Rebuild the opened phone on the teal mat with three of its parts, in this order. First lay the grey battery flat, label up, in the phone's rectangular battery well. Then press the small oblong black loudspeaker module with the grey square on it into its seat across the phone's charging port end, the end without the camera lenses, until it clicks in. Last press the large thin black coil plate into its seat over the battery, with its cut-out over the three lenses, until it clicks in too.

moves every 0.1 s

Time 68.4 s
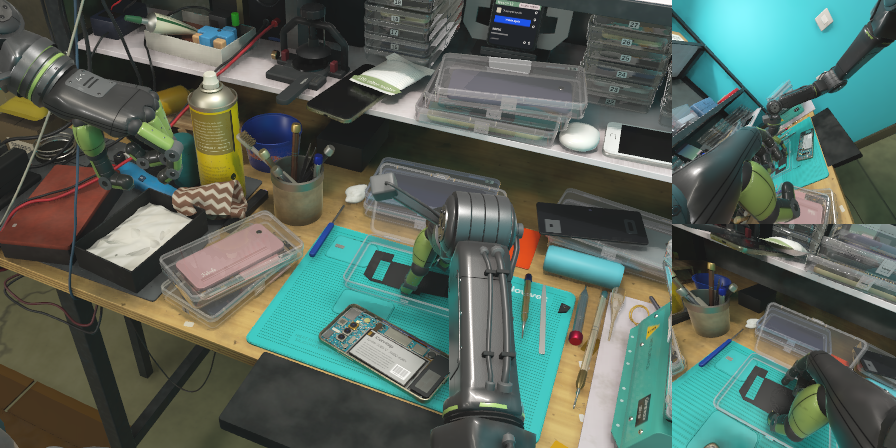C539 R524657416468594511534500594027t515518624i515575626m507544575r490540566l479539559e524634316 L449612401533594492409534522020t517477606i517429608m506456574r490460566l479461560e348541394

R499502500
R499503499
R499504499
R499499500t499500500
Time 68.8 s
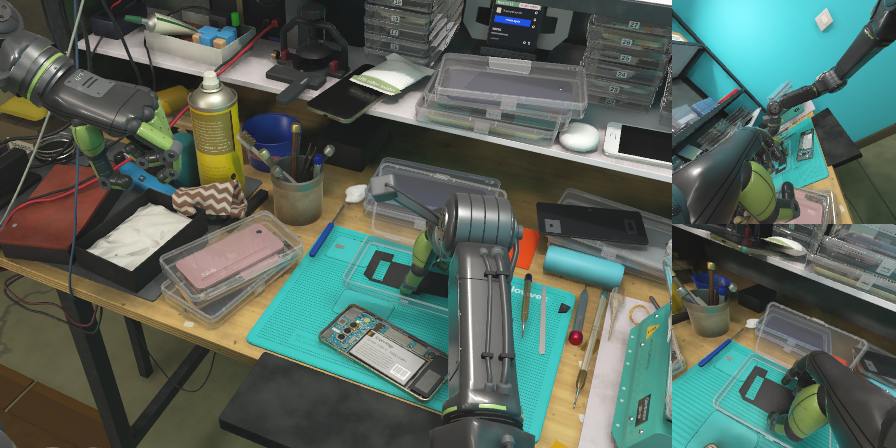C539 R524657416468594512534500594027t516518624i515575626m507544575r490540566l479539559e524634316 L449612401533594492409534523020t517477606i517429608m506456574r490460566l479461560e348541394

Ri500500499
hold
hold
R499499499
hold
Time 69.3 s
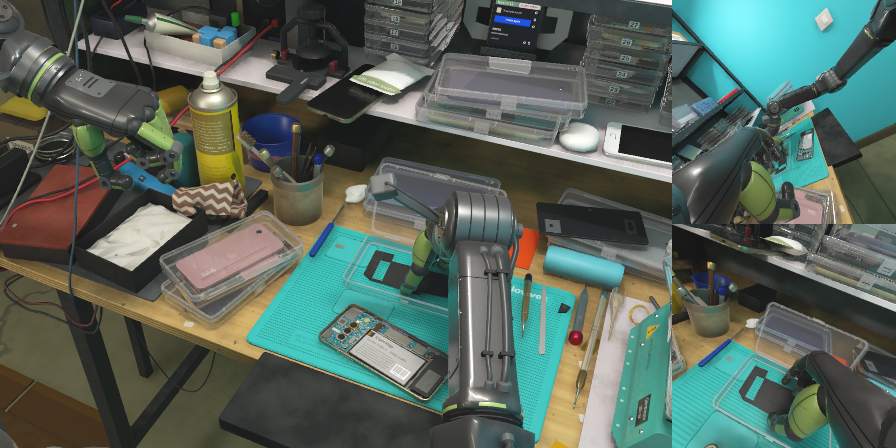C539 R524657416468594511534501594026t515518624i515575625m507544575r490540566l479539559e524634316 L449612401533594492409534522020t517477606i517429608m506456574r490460566l479461560e348541394

R499499499
R499500499
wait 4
R499501500
hold
hold
R499501500499500500500
hold
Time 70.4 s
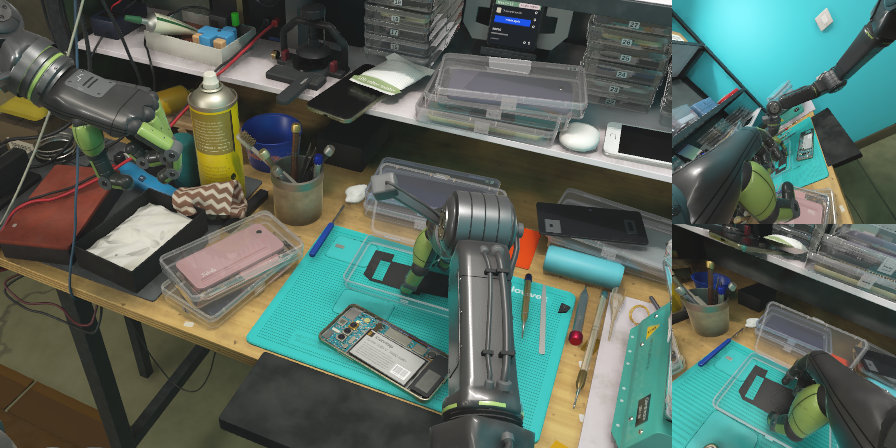C539 R524657416468594510534501594026t516518624i515575625m507544575r490540566l479539559e524634316 L449612401533594492409534522020t517477606i517429608m506456574r490460566l479461560e348541394

hold
Ri500500501
hold
Rt498499500
R498501499
hold
hold
R499502499
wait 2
R499502500500500500500t500511500i500487500
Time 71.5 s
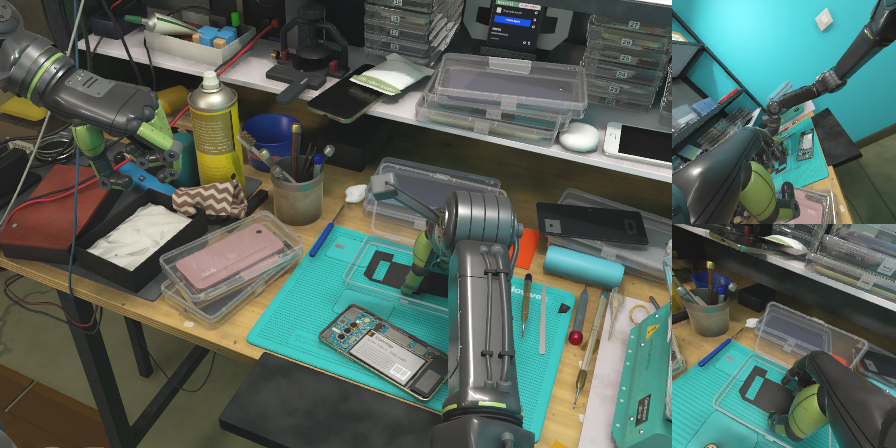C539 R524657416468594511535501594026t515518624i515575626m507544575r490540566l479539559e524634316 L449612401533594492409534522020t517477606i517429608m506456574r490460566l479461560e348541394

Rt500512500
R498503499t500512500i500492499
Rt500502499i500494498
Rt501505498i501490497m500499498r500501499l500500499
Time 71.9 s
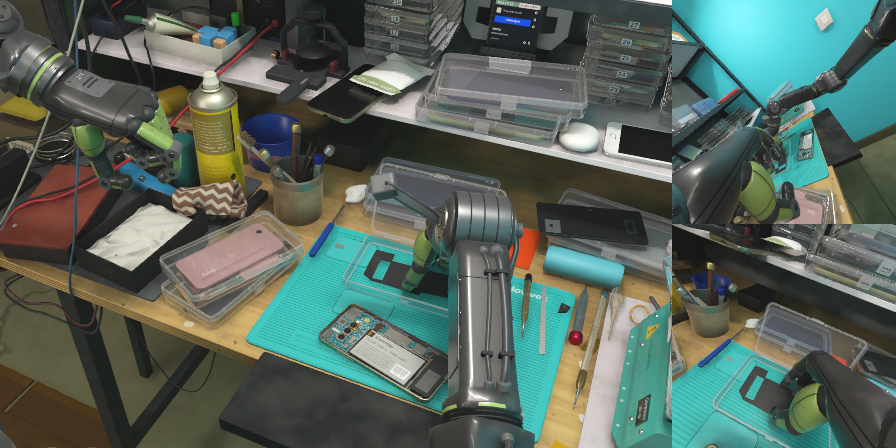C539 R524657416468594511535501594017t515525625i515570626m507544575r490540566l479539559e524634316 L449612401533594492409534523020t517477606i517429608m506456574r490460566l479461560e348541394

Rm500500497r500500497l500500497
Ri501490498m500500497
Rm500500497r500500497l501500498
Rm500500497l501501498
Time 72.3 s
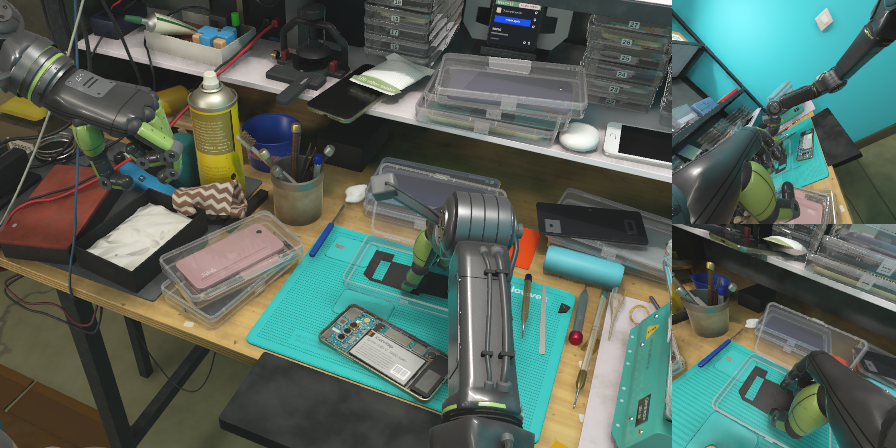C539 R524657416468594511535500594018t515523624i515568626m507544571r490540562l479539557e524634316 L449612401533594492409534523020t517477606i517429608m506456574r490460566l479461560e348541394

hold
Rm500500497r499501498l500501498
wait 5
R499501499
R499499499
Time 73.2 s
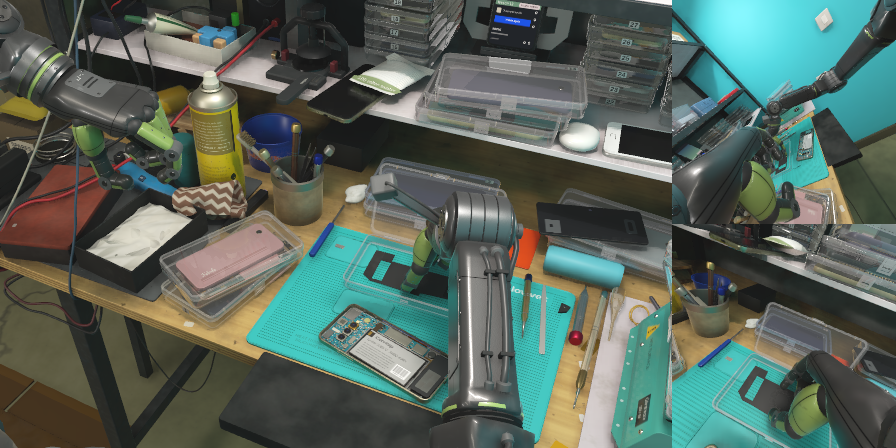C539 R524657416468594511535501594019t515523624i515568626m507544567r490541560l479541554e524634316 L449612401533594492409534522020t517477606i517429608m506456574r490460566l479461560e348541394

R499497499
R498493499
R499487500t500506499i501492499
R499482499m499500501
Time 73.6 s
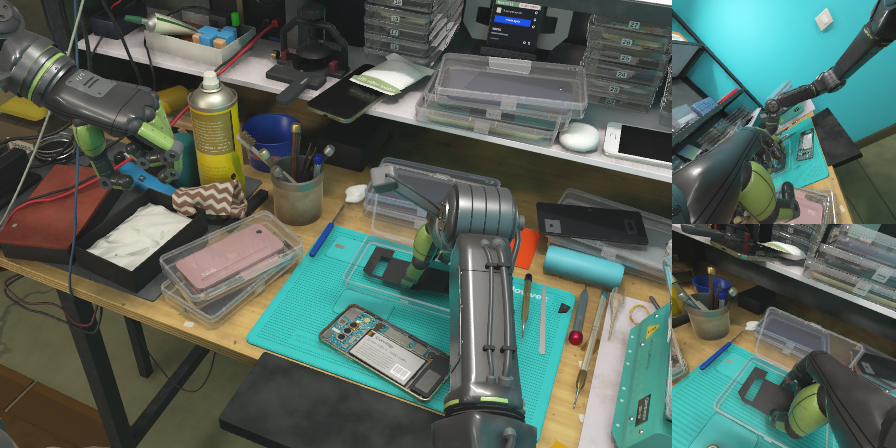C539 R524654416468594511535501594019t515522624i515567626m507544567r490541560l479541554e524633317 L449612401533594492409534523020t517477606i517429608m506456574r490460566l479461560e348541394

R498479492500502500500l500499501
R495478483500504500500
R493486466500507500500
R490496452500511500500
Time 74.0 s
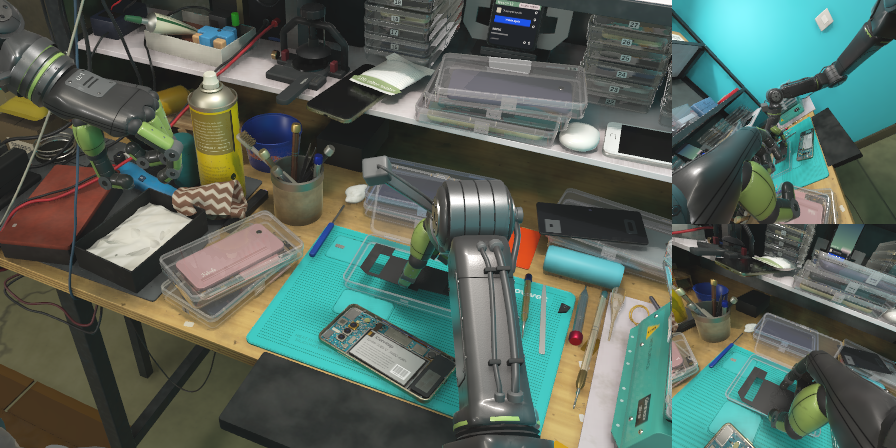C539 R522648406469594514542501591018t515522624i515567626m506544568r490541560l478540555e527631310 L449612401533594492409534522020t517477606i517429608m506456574r490460566l479461560e348541394

R489500444500512501500
R488501445500512501500
R490502456500510501500
R492503469499507501500
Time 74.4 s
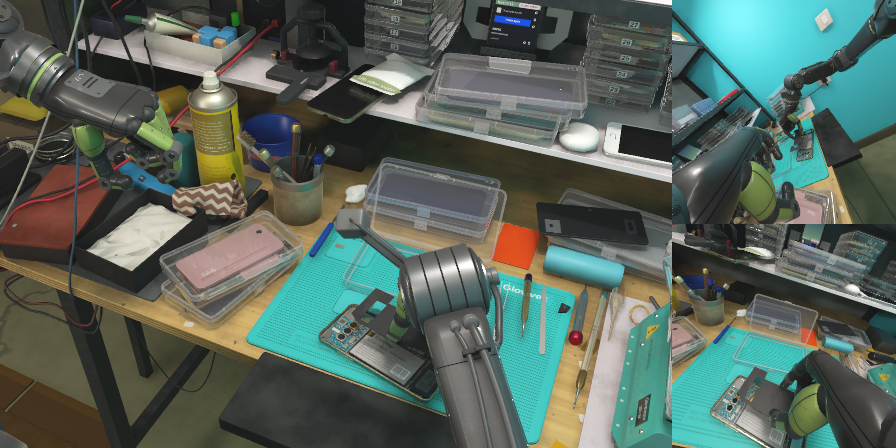C539 R519648386472594519557500582018t515522624i515567626m506544568r490541560l478540555e530626286 L449612401533594492409534523020t517477606i517429608m506456574r490460566l479461560e348541394

R495506482t500507499i501492498
R497508491499501500500t500506499i501493498
R498506497
hold
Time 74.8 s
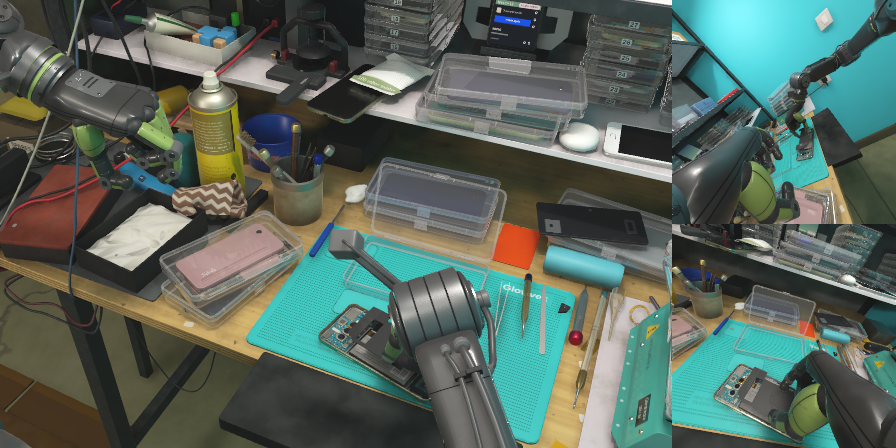C539 R518651382472594519558501581019t515522625i515567626m506544568r490541560l478540555e530624280 L449612401533594492409534522020t517477606i517429608m506456574r490460566l479461560e348541394

hold
hold
R496500502
R491501505501501500500
R487501508
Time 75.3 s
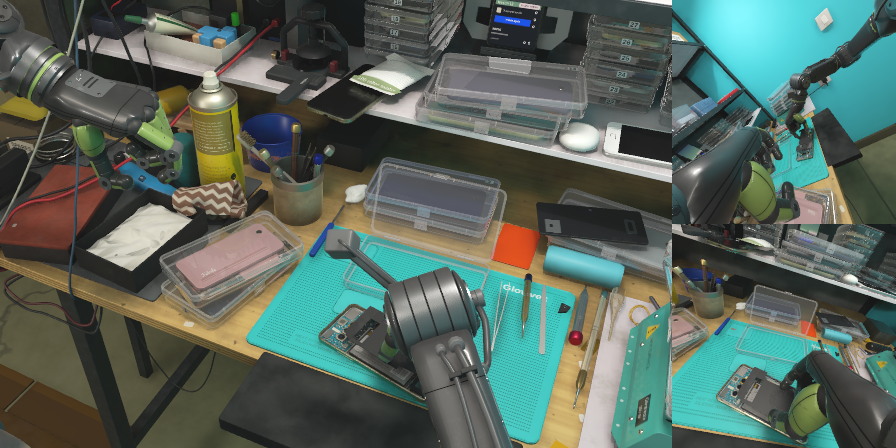C539 R516652383472594519559501581019t515522625i515567626m506544568r490541560l478540555e530625281 L449612401533594492409534523020t517477606i517429608m506456574r490460566l479461560e348541394

R486502509500501500500
R488503507500501500500
R492503504
R496503502
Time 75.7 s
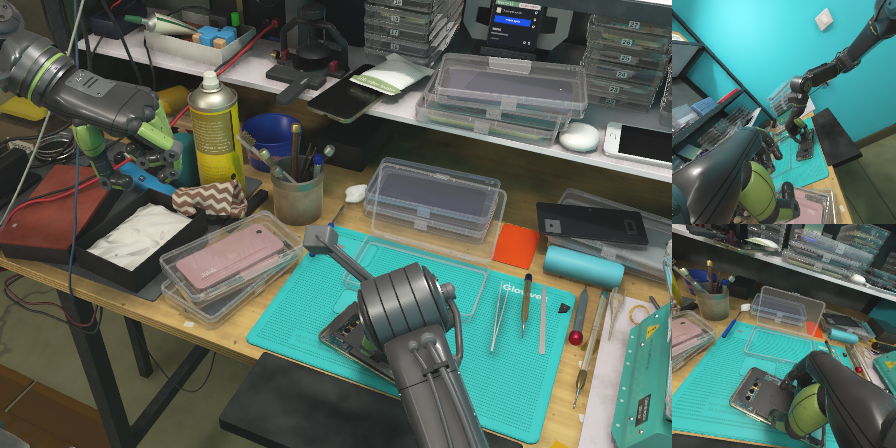C539 R512653386472594520560501580019t515522625i515567626m506544568r490541560l478540555e529630285 L449612401533594492409534522020t517477606i517429608m506456574r490460566l479461560e348541394

R497503501
R499502500
R499500499
hold
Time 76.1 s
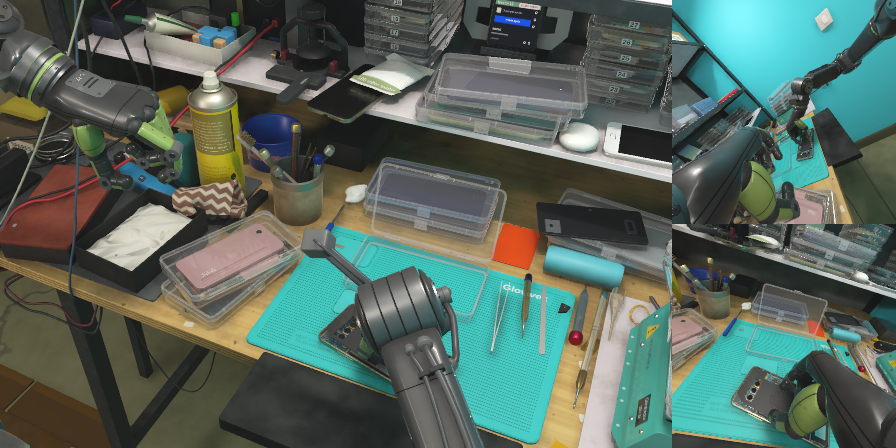C539 R511655386472594520560501580019t515522625i515567626m506544568r490541560l478540555e528630285 L449612401533594492409534522020t517477606i517429608m506456574r490460566l479461560e348541394

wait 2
R499499500
R499500500
R499501500
hold
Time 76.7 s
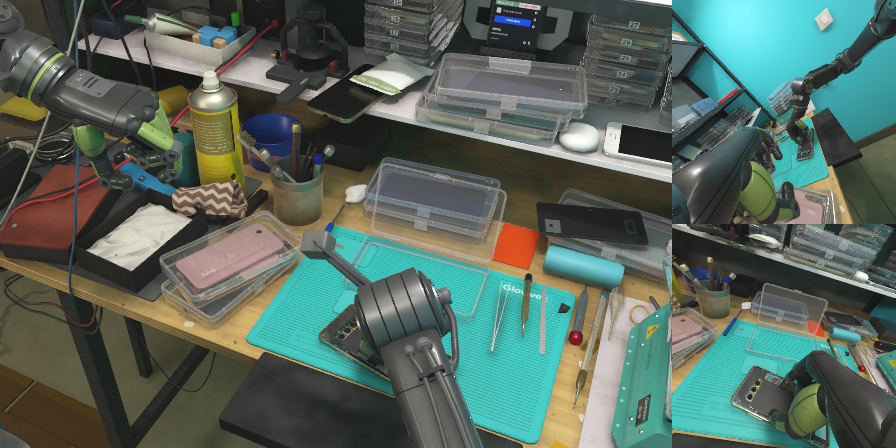C539 R511655386472594520560501580019t515522625i515567626m506544568r490541560l478540555e528630285 L449612401533594492409534522020t517477606i517429608m506456574r490460566l479461560e348541394

hold
hold
Rt500506499i501494499m500500501r500500501
Rt500503499i500499499m500500502r500500502l501500502
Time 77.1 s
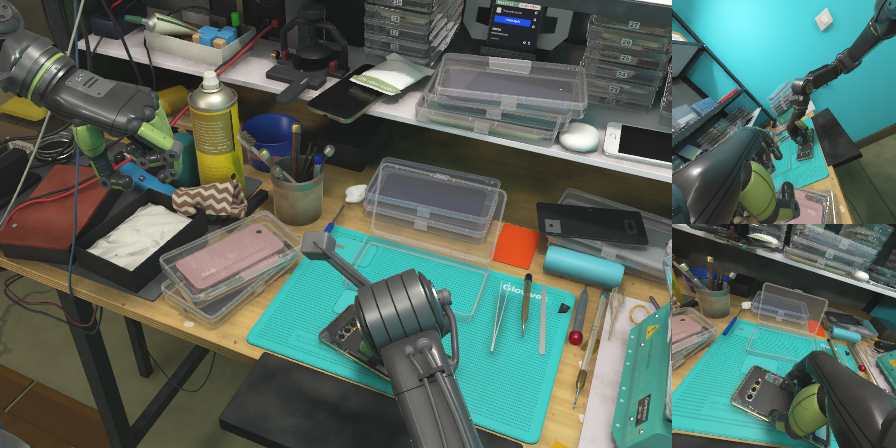C539 R511655386472594520560501580019t515522625i515567626m506544568r490541560l478540555e528631285 L449612401533594492409534522020t517477606i517429608m506456574r490460566l479461560e348541394

Rt500499500i500505500m500500505r500500504l501499504
Rt500498500i500507500m500500505l501499504
Ri500506500m500499503l500500502
Rm500500502r500500502l500500501
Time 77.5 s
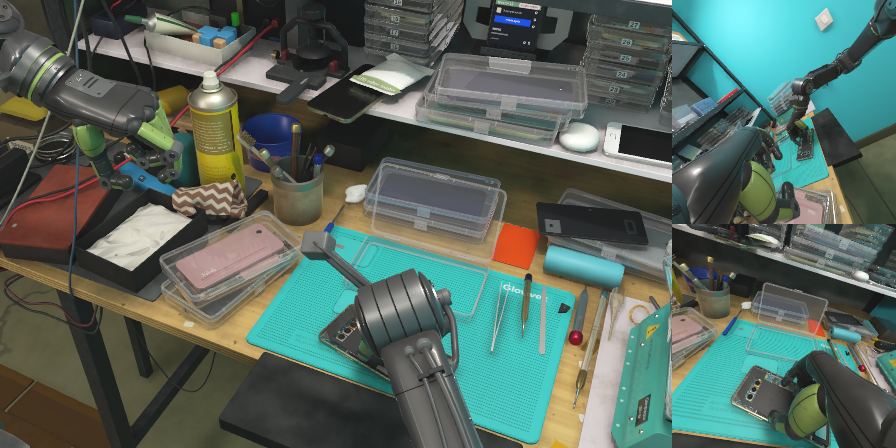C539 R511655386472594520560501580023t515520624i515573626m506543573r490541564l479539559e528631285 L449612401533594492409534522020t517477606i517429608m506456574r490460566l479461560e348541394

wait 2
Rr500499501
hold
R499498499
R499496499
R499494500
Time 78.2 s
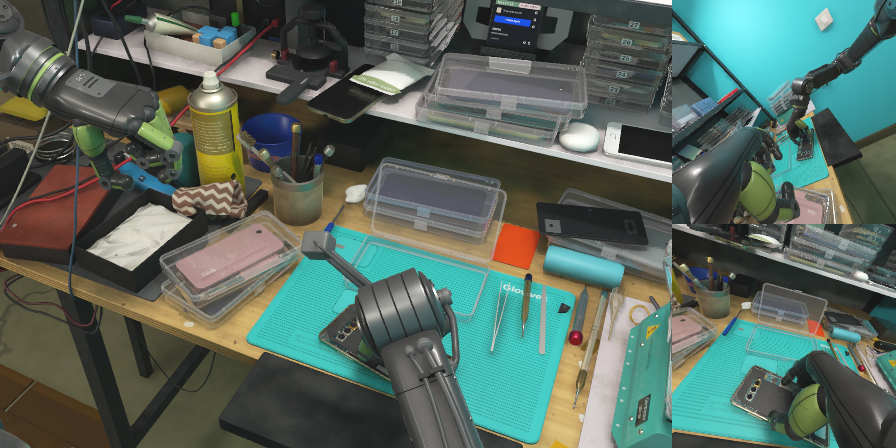C539 R511655386472594520560501580024t515520624i515574626m506543574r490540566l478539560e528630285 L449612401533594492409534522020t517477606i517429608m506456574r490460566l479461560e348541394

R499493500
R498495500
hold
hold
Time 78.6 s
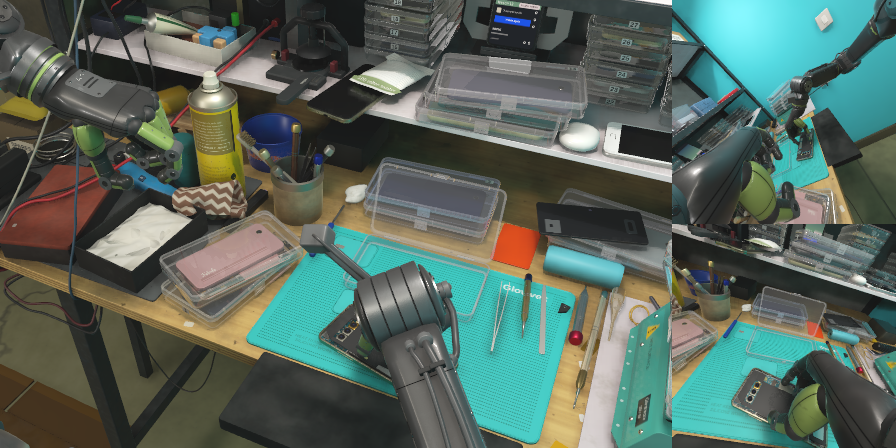C539 R511653386472594520560501580024t515520624i515574626m506543574r490540566l478539560e529630286 L449612401533594492409534522020t517477606i517429608m506456574r490460566l479461560e348541394

hold
R499498500498496496500t500512500i500488500
R498498501496492492500
R498498501495490490500t500512500i501487500
